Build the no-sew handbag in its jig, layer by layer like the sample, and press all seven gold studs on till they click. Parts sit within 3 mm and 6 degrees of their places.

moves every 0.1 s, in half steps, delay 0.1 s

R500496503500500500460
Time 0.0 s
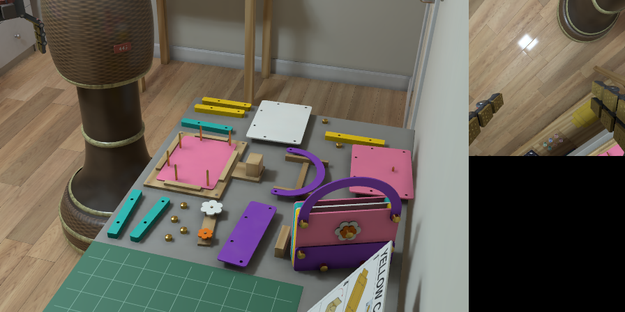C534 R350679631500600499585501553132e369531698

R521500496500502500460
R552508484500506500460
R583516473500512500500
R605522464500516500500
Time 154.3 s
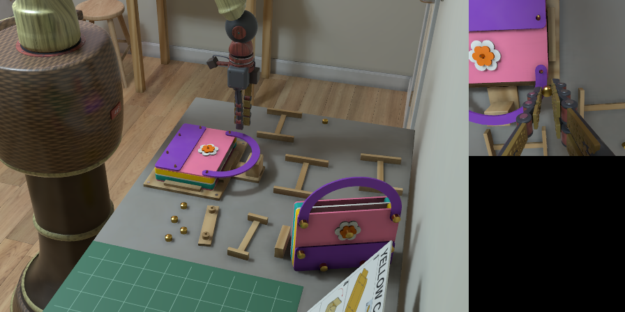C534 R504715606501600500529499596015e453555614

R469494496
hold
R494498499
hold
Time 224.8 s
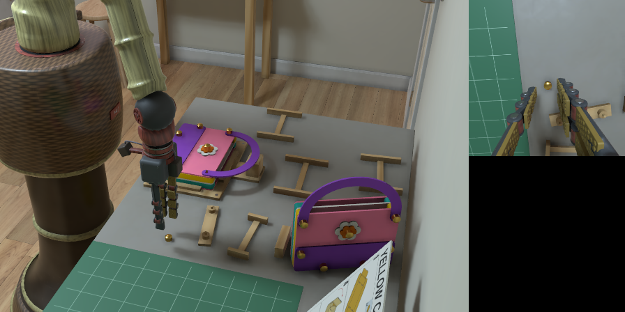C534 R460722512500600499530501595034e426563558

R510530500
R509542502
R503544503
R499536504
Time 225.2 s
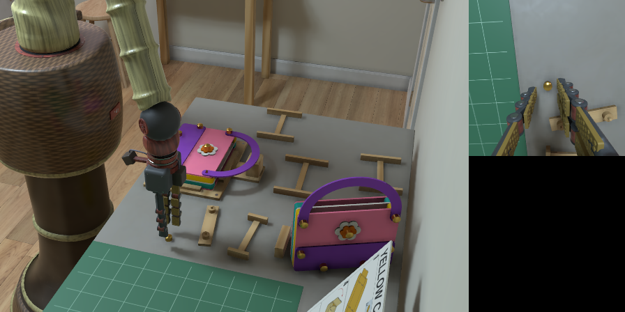C534 R462728512499600500530500595034e429569555

R498524502
R498510502
hold
hold
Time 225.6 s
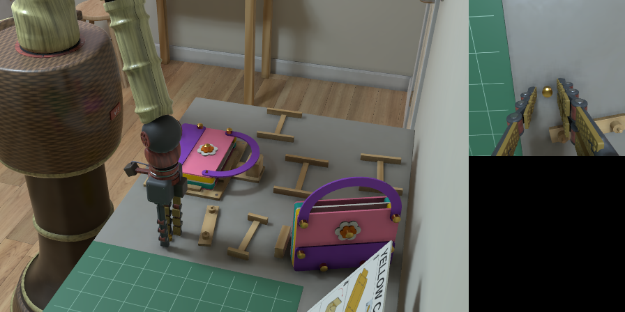C534 R462735512499600500530500595034e431574554

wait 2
R500496502500500500466
hold
R498496502
hold
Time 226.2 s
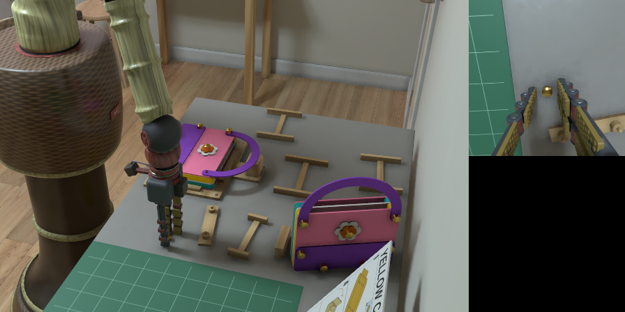C534 R462735512500600500530500595033e431574554

hold
hold
hold
hold
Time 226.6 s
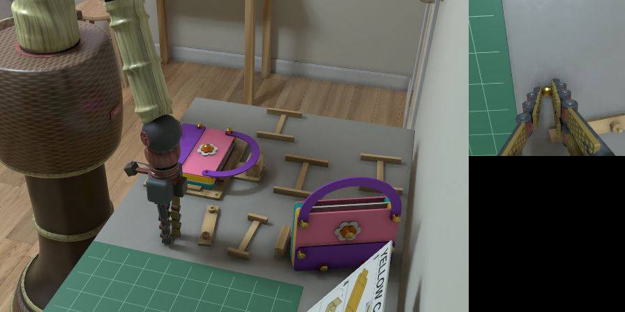C534 R462735512500600500530500595015e431574554

hold
hold
R501486506
R505466513
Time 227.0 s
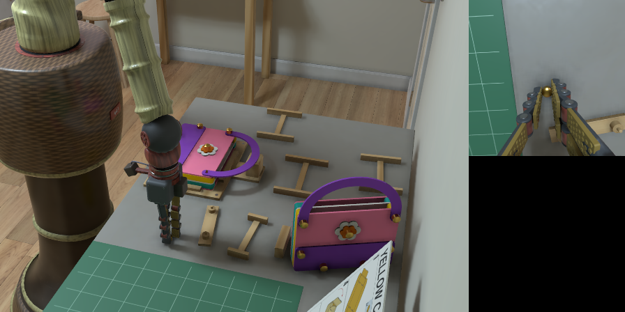C534 R462735512500600500530500595015e431574554

R514450536
R529446568
R537452590
R543460597
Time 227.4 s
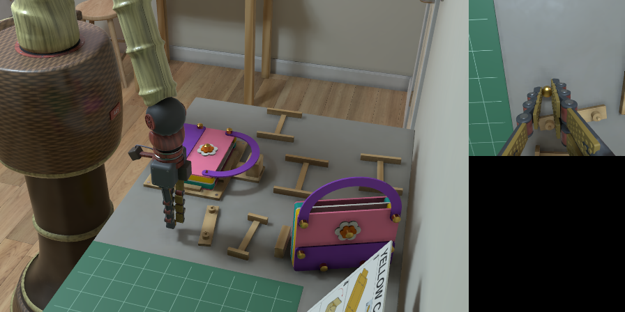C534 R465726520500600499530501595015e431566560

R542468600
R542472600
R541474598
R540476592
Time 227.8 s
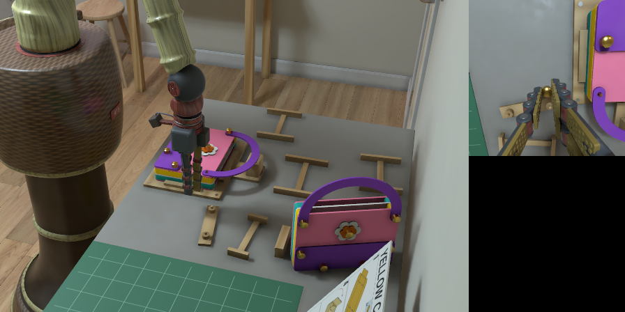C534 R475719541500600499530501595015e437558574

R535480576
R524486556
R513490532
R502496512
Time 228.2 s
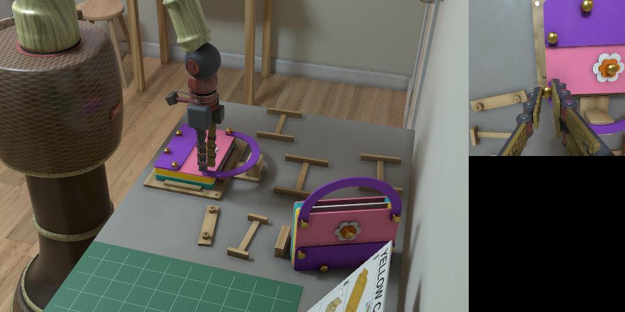C534 R483715558500600499530501595015e440554585

R498498502
hold
hold
hold
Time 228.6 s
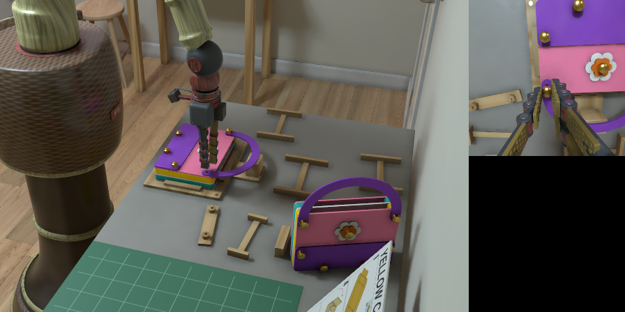C534 R483715559500600500530500595015e441553586

R498508500
R498518500
R498518500
R498510500
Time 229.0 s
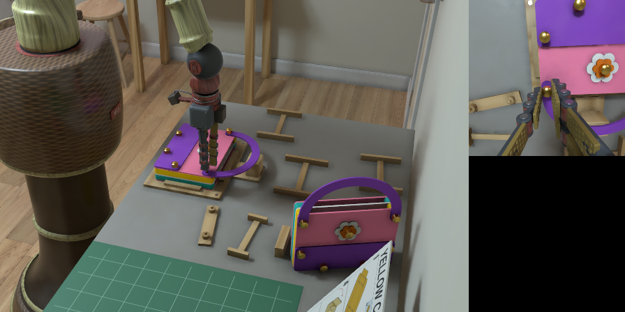C534 R483717559500600500530500595015e442555585

R496506501
R496504501
R498502500
hold
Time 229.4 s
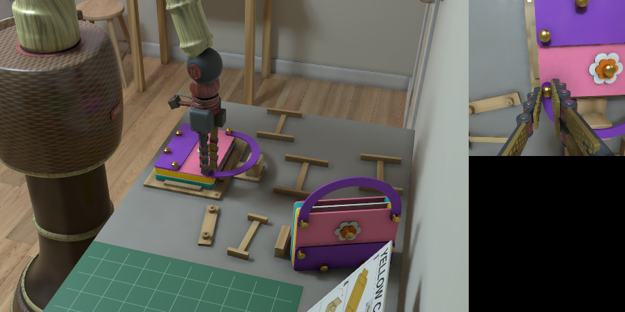C534 R483719559500600500530500595015e443557584

hold
hold
R496498501500500500510
hold
hold
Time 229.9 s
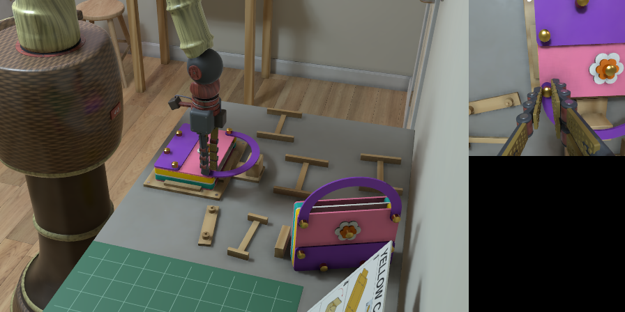C534 R483720559500600500530500595015e443557584

hold
hold
hold
R500494500
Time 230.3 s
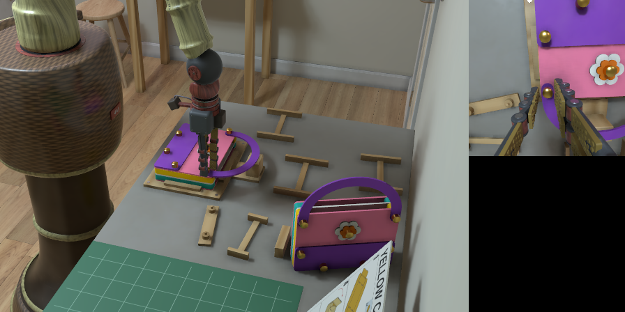C534 R483720559500600500530500595025e443557584

R500490500
R498486498
R496486499
R498486498500500498500
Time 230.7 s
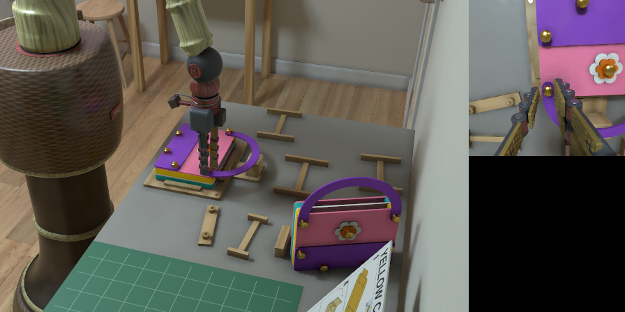C534 R483718559500600500530500595025e442556584

R497488495
R496490493
R496492491
R496494491
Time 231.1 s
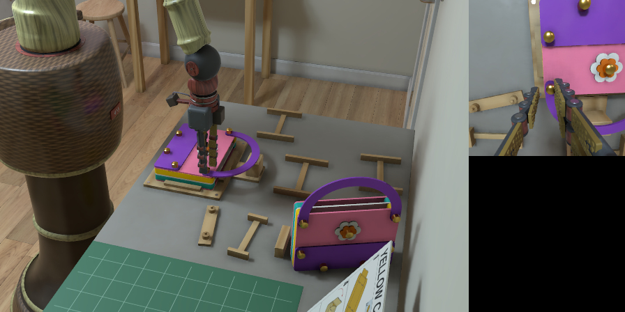C534 R483716557501600500530500595025e441555584

R494496491
R494498491
R496500491
R497504495
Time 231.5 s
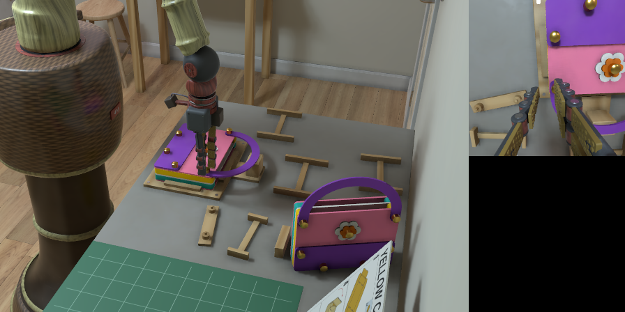C534 R482716555500600500530500595025e440555583

R498506498
R498508500
R498512500
R498516500
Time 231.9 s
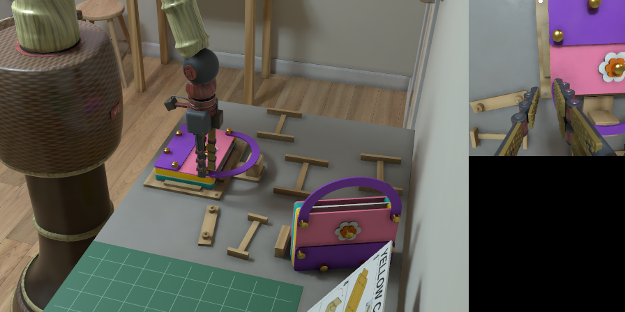C534 R482717554501600500530499596025e440556582

R496520501
R496524501
R496530501
R496534501
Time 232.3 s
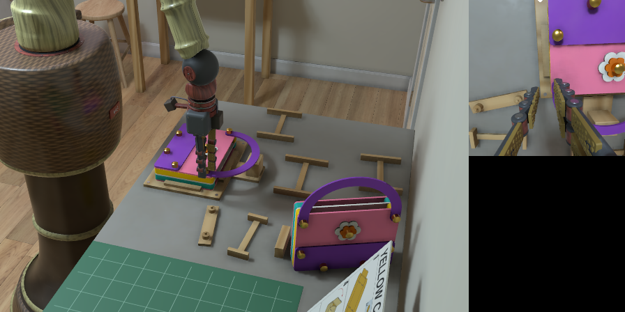C534 R482718554501600501529498596025e441556581

R496536501
R498498498498500500500
hold
hold
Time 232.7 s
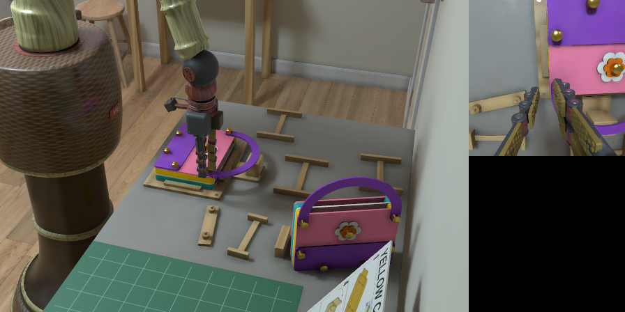C534 R482717554501600503529497596025e441557581

hold
hold
hold
R491476506497500503540
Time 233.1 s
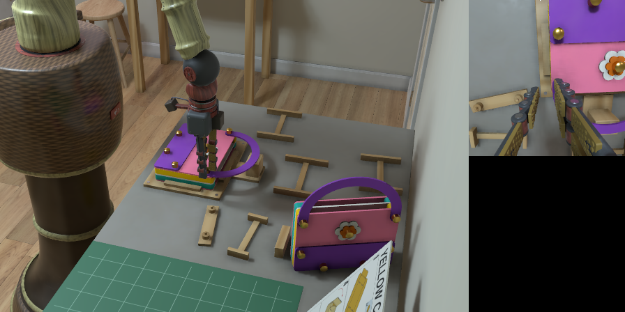C534 R482717554501600501529498596025e440556581

R490450508497500503540
R484424514498500500540
R472414522500500500540
R463412526500500500540
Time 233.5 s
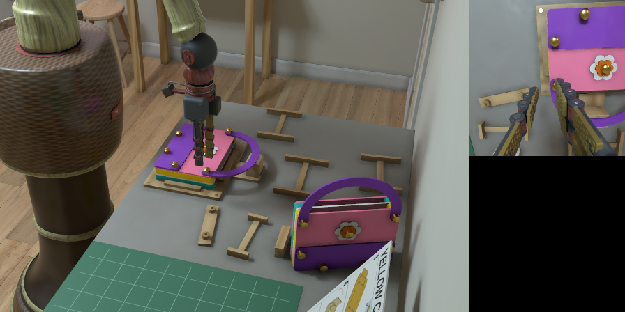C534 R480706556500600500529500596031e436549585

R458418531500500500535
R458430531
R461442527
R470456521
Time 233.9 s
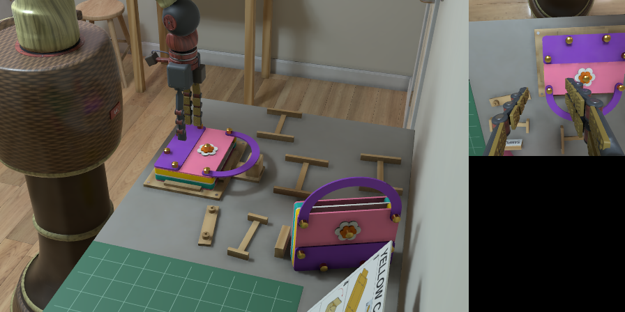C534 R471690562501600499529500596065e423535594

R481470514
R491484506
hold
hold
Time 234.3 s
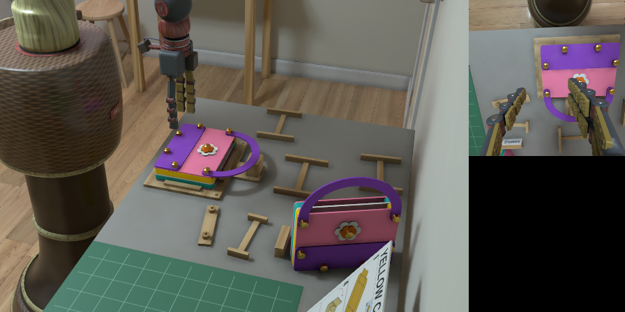C534 R468685565501600500529500596070e417530599

hold
hold
hold
R496496501
hold
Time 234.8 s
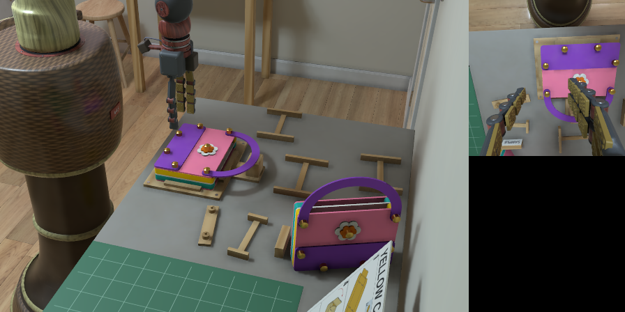C534 R468685565500600500529500596070e417530598

R496498501
hold
hold
hold
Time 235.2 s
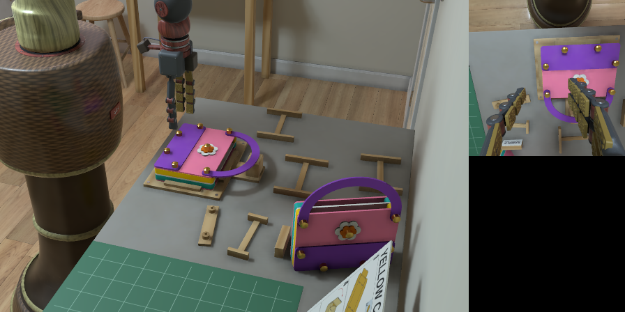C534 R467685565500600500529500596070e417530598

hold
hold
hold
hold
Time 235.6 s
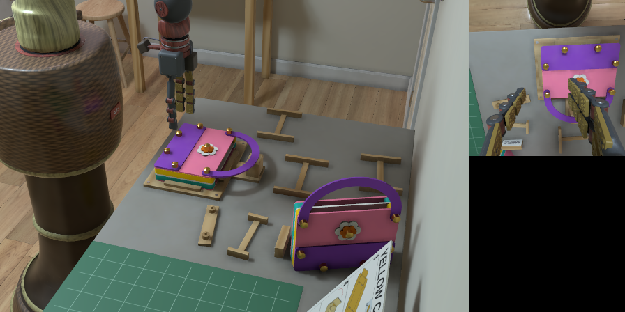C534 R467685565500600500529500596070e417530598

done
